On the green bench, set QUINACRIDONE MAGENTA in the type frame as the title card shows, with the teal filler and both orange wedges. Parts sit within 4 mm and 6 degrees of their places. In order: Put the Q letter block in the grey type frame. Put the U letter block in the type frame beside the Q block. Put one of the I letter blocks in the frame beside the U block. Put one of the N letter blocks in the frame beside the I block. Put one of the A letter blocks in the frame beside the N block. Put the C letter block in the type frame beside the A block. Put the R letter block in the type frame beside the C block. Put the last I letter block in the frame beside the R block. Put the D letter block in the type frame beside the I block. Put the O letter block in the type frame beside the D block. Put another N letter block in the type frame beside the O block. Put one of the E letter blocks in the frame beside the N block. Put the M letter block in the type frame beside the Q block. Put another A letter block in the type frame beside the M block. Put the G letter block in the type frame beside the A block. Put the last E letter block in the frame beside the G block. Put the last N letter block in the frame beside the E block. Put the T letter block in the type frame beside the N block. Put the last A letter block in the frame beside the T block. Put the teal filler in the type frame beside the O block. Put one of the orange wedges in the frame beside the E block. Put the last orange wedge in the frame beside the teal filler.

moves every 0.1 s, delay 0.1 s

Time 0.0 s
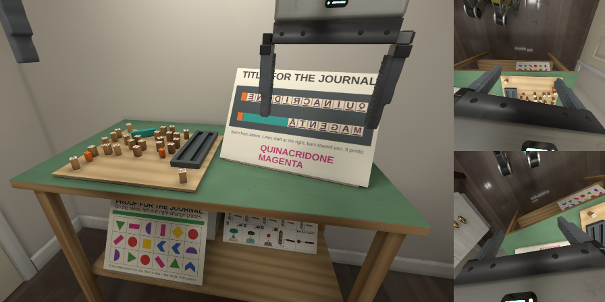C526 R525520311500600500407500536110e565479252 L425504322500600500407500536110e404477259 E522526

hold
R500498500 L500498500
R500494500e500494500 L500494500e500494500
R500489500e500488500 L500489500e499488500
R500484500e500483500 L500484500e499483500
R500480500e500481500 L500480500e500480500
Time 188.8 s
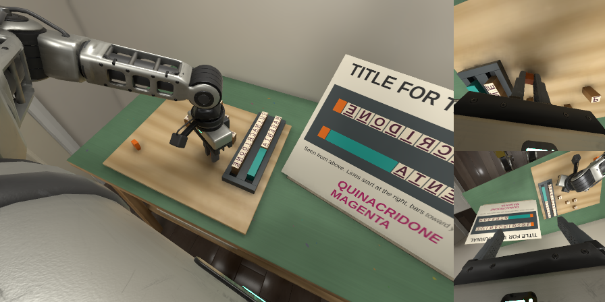C553 R540509311500600500414500552110e568468246 L489614330500600500441500581017e420539326 E532553

L500485500
L500477500
L500474499
L504477495499496500500
L509484489499490500500
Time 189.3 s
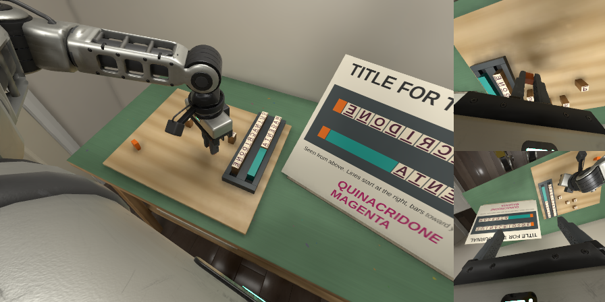C553 R540509311500600500414500552110e568468246 L489604329500600500441500580017e418536326 E532553

L516492481500483501500
L520498475500478501500e522502510
L521502474500477500500
L519504477500479499500
L514505483500484499500
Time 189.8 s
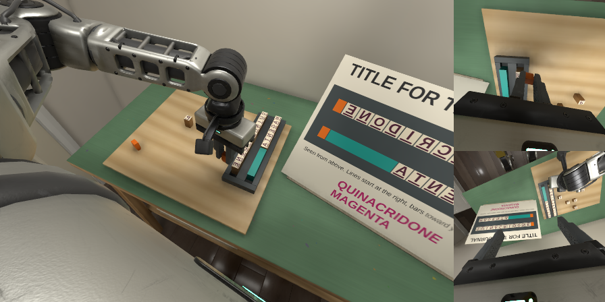C553 R540509311500600500414500552110e568468246 L499601318500600500416500555017e427536330 E532553

L508507490500490500500
L504513497
L502517502
L501512503
L501506503
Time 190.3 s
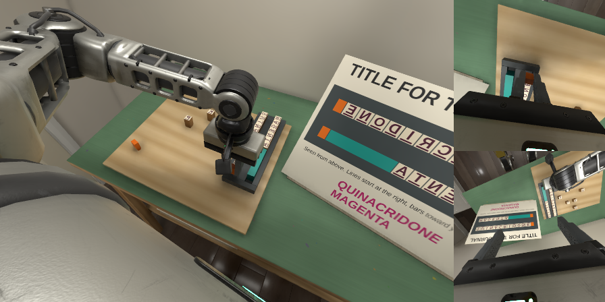C553 R540509311500600500414500552110e568468246 L502607315500600500410500544017e433541331 E532553

hold
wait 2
L500500500
L501502501
L501504501
L500504500
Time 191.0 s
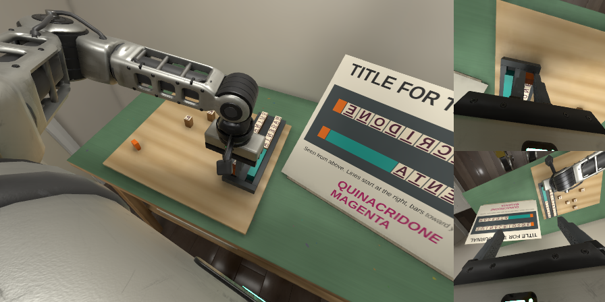C553 R540509311500600500414500552110e568468246 L502609316500600500410500544017e433542331 E532553

L500504500
L500505500
L500506500
L500506500
L500505500
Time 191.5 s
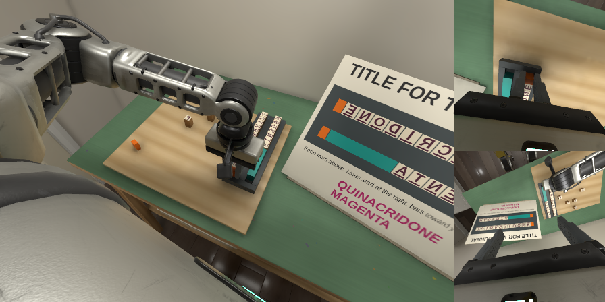C553 R540509311500600500414500552110e568468246 L502612316500600500410500544017e433543330 E532553

L500503500
hold
hold
L500500500500500500511
hold
hold
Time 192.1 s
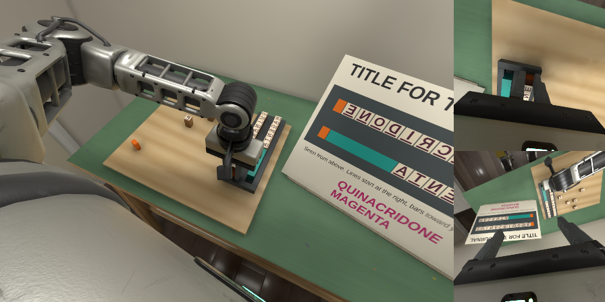C553 R540509311500600500414500552110e568468246 L502613316500600500410500544022e433544330 E532553

hold
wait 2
L500490500
L499480500
L491479503500501500500
L481483507500502500500
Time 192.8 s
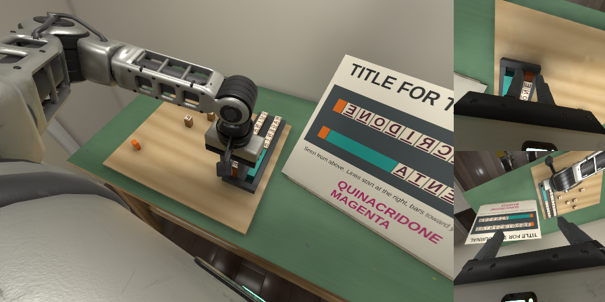C553 R540509311500600500414500552110e568468246 L502608316500600500410500544028e433542330 E532553

L467490512500504500500
L454497516500505500500
L446500518499506500500
L442500520499507500500
L441500520500507500500
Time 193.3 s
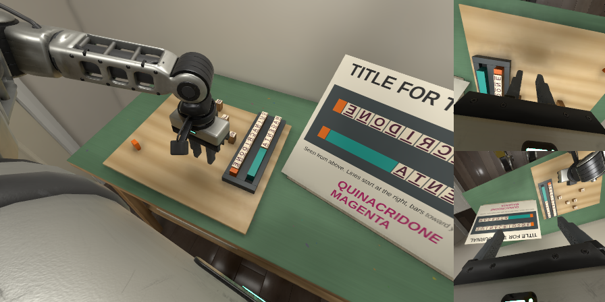C553 R540509311500600500414500552110e569468246 L482604323500600500414500551028e411535322 E532553

L441500520501507501500
L441500521500508501500
L442501521500507500500
L448503518500506500500
L457504515500506501500
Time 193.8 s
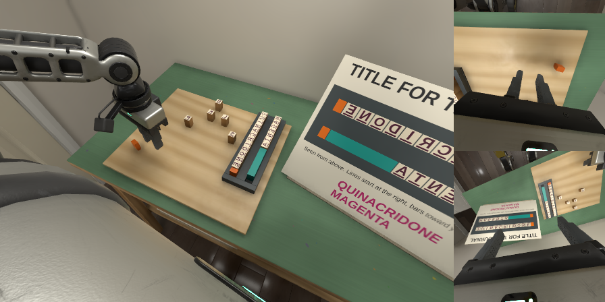C553 R540509311500600500414500552110e569468246 L450604334501600500421501562028e390526300 E532553

L471505510500504501500
L483506506500502500500e496501493
L492505503
L497502502
L499501500
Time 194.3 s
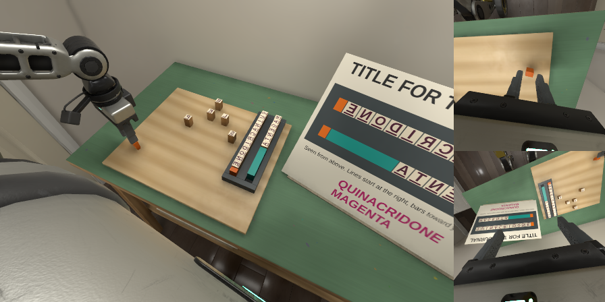C553 R540508311500600500414500552110e568468246 L435606339501600500425501567028e386523294 E532553

hold
hold
hold
L500505500
L500509500
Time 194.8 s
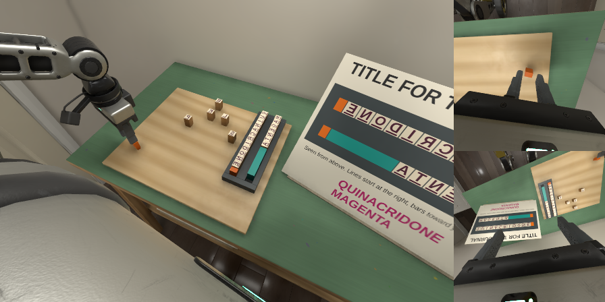C553 R540508311500600500414500552110e568468246 L435606339500600500425500567028e386523294 E532553

L500513500
L500515500
L500512500
L500507500
L500503500
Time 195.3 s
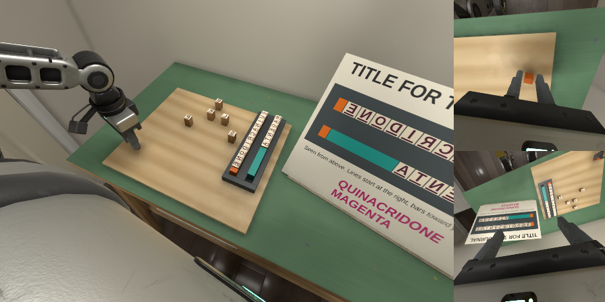C553 R540508311500600500414500552110e568468246 L435613339500600499426500567028e387524296 E532553

hold
hold
L500500500500500500482
hold
hold
hold
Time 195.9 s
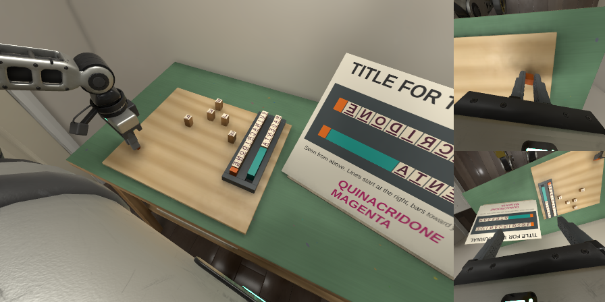C553 R540508311500600500414500552110e568468246 L435613339500600500426500567017e387524296 E532553

L500500500500500500493
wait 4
L500493500
L500485500
L500477500
L502474500
L509477497
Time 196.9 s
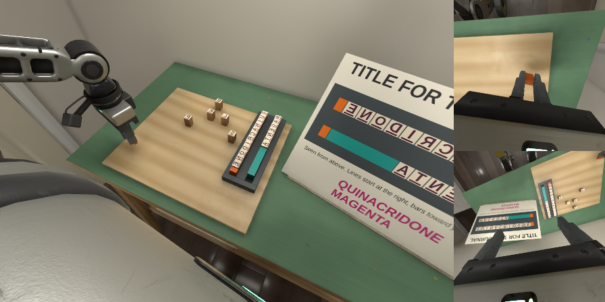C553 R540508311500600500414500552110e568468246 L435606339500600500425500567017e386523294 E532553

L518484493500498500500
L531492488500496500500
L543498483500496500500
L551500480500495500500
L555500479500494500500e525513537
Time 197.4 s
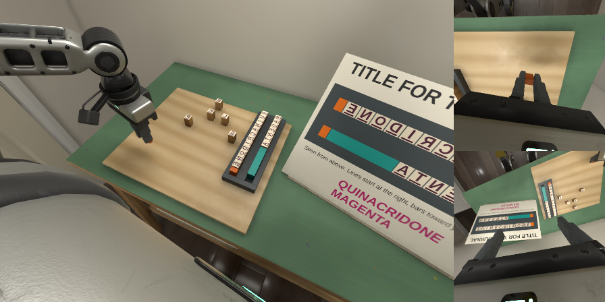C553 R540508311500600500414500552110e568468246 L451600333500600500422500563017e388525298 E532553

L557500480500494500500e534511542
L558500481500494500500
L557500479500494500500
L555501475499494499500
L555500476499494499500
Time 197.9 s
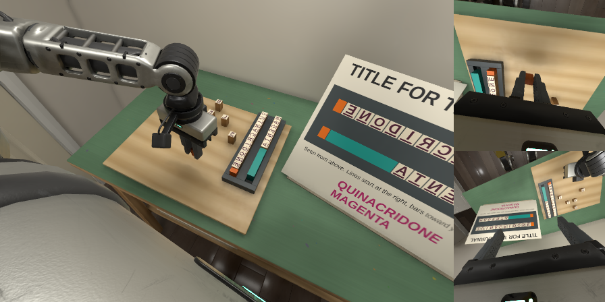C553 R540509311500600500414500552110e568468246 L482601321499600500415499553017e409533320 E532553

L555500478500494500500
L549502481500494500500
L541504484500495499500e546508511
L528505489500497499500
L516506494
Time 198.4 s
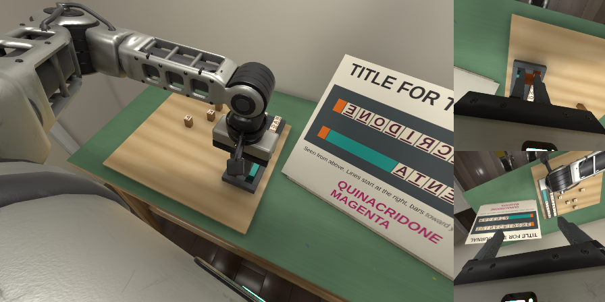C553 R540509311500600500414500552110e568468246 L508602311500600500410500545017e438540332 E532553

L507512498
L503517502
L502513503
L501506502
hold
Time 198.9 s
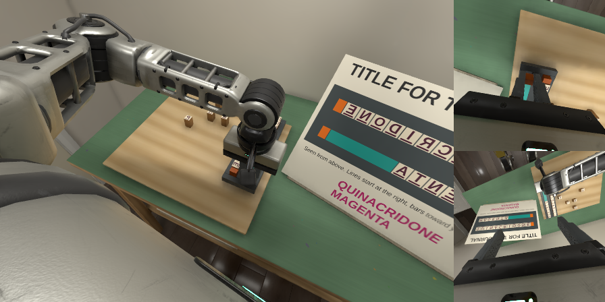C553 R540509311500600500414500552110e568468246 L512608310500600500410500544017e444543332 E532553

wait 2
L500500500
L501501501500499500500
L501503501
L500504501
L500505500
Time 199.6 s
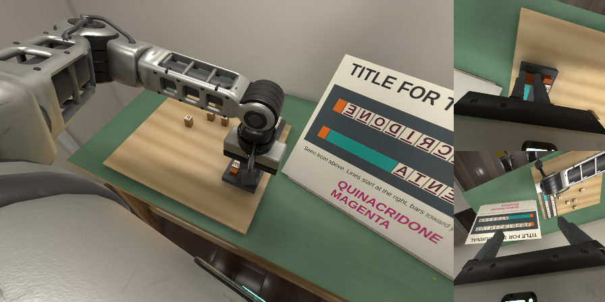C553 R540509311500600500414500552110e568468246 L512609311500600500410500543017e444544332 E532553

L500505500
L500505500
L500506500
L500506500
L500504500
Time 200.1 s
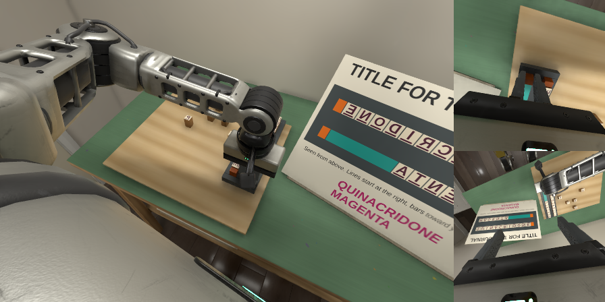C553 R540509311500600500414500552110e568468246 L512612311500600500410500543017e444545332 E532553

L500502500
hold
hold
L500500500500500500511
hold
hold
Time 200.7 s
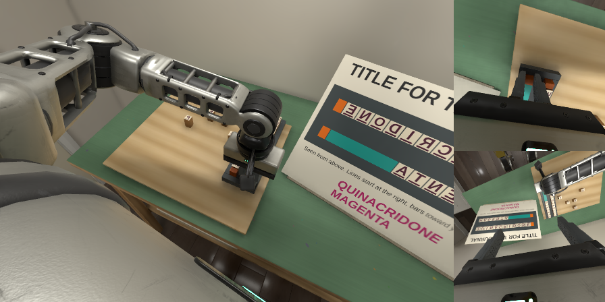C553 R540509311500600500414500552110e568468246 L512613311500600500410500543028e444546332 E532553

hold
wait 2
L500494500
L500487500
L500480501
L500475500500500500540
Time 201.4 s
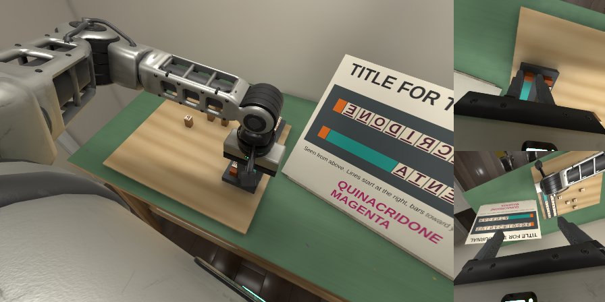C553 R540509311500600500414500552110e568468246 L512609311500600500410500543028e443545332 E532553

L500468500500500500540
L500462500500500500540e500480504
L500461500500500500540
L500464500500500500540
L500472500500500501513
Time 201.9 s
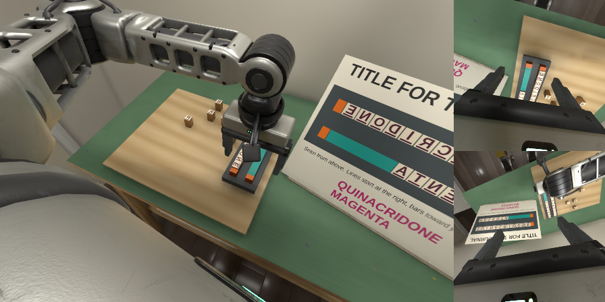C553 R540509311500600500414500552110e568468246 L512590311500600500410500543108e443536334 E532553

L500481500
L500491500
L500497500
hold
hold
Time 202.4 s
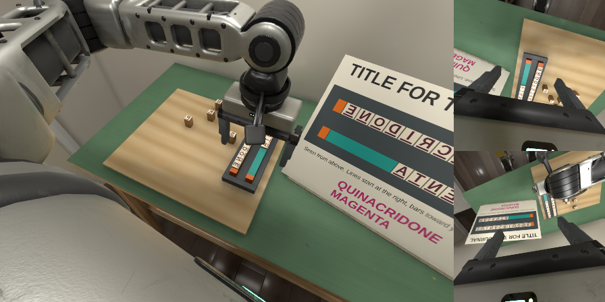C553 R540509311500600500414500552110e569468246 L512583311500600500410500543110e444532334 E532553

hold
hold
hold
hold
hold
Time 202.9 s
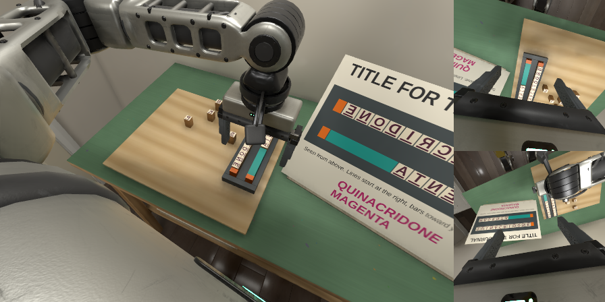C553 R540509311500600500414500552110e568468246 L512583311500600500410500543110e444532334 E532553

hold
hold
hold
hold
hold
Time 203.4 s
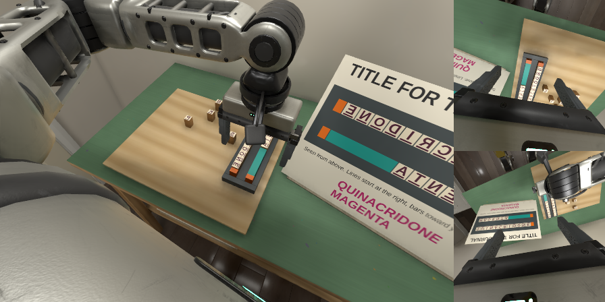C553 R540509311500600500414500552110e568468246 L512583311500600500410500543110e444532334 E532553

done
